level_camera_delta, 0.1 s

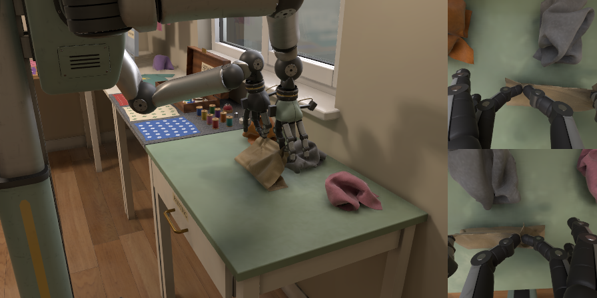R 175 464 1113, 0 100 0, 41 0 -91, 0, tips 0 -12 144, 23 77 145, 0 6 144, -23 78 145. L 120 469 1239, 17 98 5, 41 -2 -91, 0, tips 0 10 144, 23 -86 142, 0 -7 145, -23 -77 145. Base. Camera 1327, 0 39 92, 100 1 0

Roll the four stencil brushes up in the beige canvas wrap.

R503494502500500500501t500506498i500500500m500495498r500500500 L504494502501500498500t500495498i500500500m500506497r500500500 B500500500
